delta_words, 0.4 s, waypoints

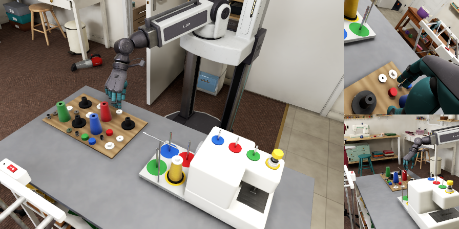R -182 651 826, -1 100 -1, -21 -1 -98, 46, tips 15 17 122, 23 79 123, 7 77 123, -9 31 78, -18 32 71. Base. Camera 798, 4 65 76, 100 -6 0

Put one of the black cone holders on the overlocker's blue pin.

R right 23 down 47 near 5 tipaway 0 close 2t499501500i500498500m499501500r500500499l501500500 B500500500
